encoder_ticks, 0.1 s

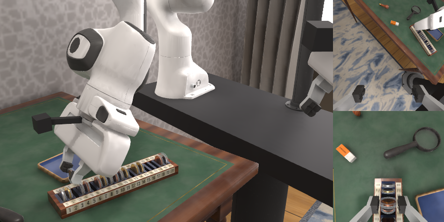R joints 26 41 10 101 -70 27 -84, 643 41 70, 55 -3 -84, -5 -100 1, 31. L joints -27 -22 12 155 59 41 91, 486 424 253, 44 -39 -81, -52 -84 13, 80. Camera 882 616 435, -58 -72 -38, -78 63 0
2343,2516,2160,3196,1247,2350,1096,31,1737,1802,2189,3811,2720,2513,3084,80

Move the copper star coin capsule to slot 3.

2349,2531,2153,3189,1233,2343,1112,25,1737,1802,2189,3811,2720,2513,3084,80
